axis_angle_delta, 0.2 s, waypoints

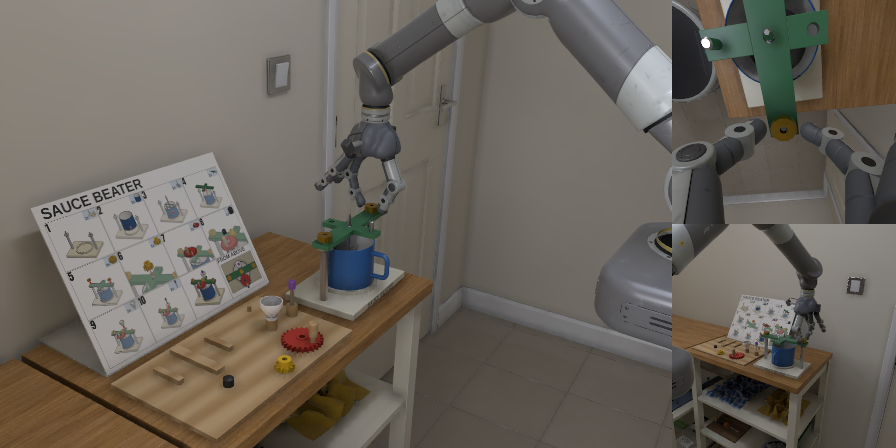R 697 -82 172, 0 0 -100, 100 -9 0, 36, tips 0 -31 176, 30 123 159, 0 28 178, -30 125 157. Camera -42 1059 669, 54 -75 -38, -80 -60 3

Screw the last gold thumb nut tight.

position: -0.1 0.1 0.1; rotation: 0.00 0.00 1.00 46.5; gripper: 2.8; thumb: 0.0 0.4 0.0; index: 0.0 0.2 -0.2; middle: 0.0 -0.4 0.0; ring: 0.0 0.1 0.0
